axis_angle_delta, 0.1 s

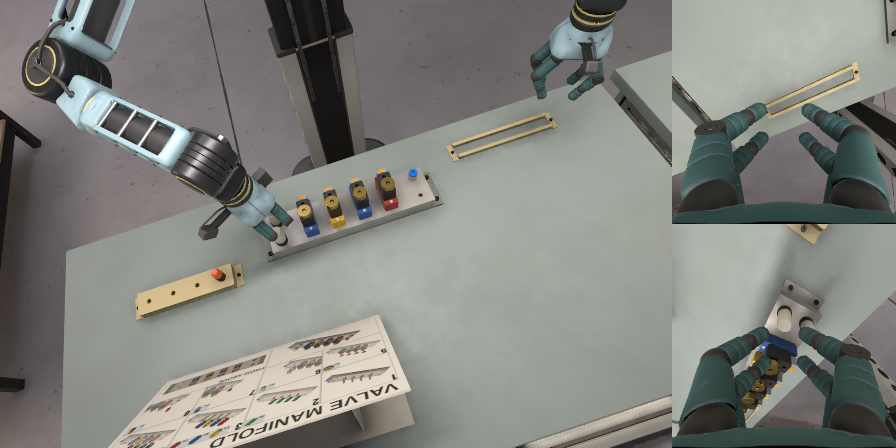R 463 -214 131, -7 14 -99, -89 -47 0, 30, tips 19 -23 131, 19 23 131, -19 23 131, -19 -23 131. L 414 359 171, 0 0 -100, -45 -89 0, 35, tips 18 26 131, 19 -26 131, -19 -26 131, -19 26 131. Base. Camera 834 -110 763, -45 1 -89, 29 95 -14

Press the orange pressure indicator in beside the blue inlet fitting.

right position: 1.4 -7.3 -2.4; rotation: -0.08 -0.01 -1.00 7.3; gripper: 3.0; index: 0.0 0.1 0.0; middle: 0.0 0.0 -0.1; ring: 0.0 0.0 0.0
left position: 0.0 0.0 0.0; rotation: 0.99 0.12 0.00 0.1; gripper: 3.5; thumb: 0.0 0.0 0.0; index: 0.0 -0.1 0.0; middle: 0.0 0.0 0.0; ring: 0.0 0.0 0.0
base: 0.0 0.0 0.0
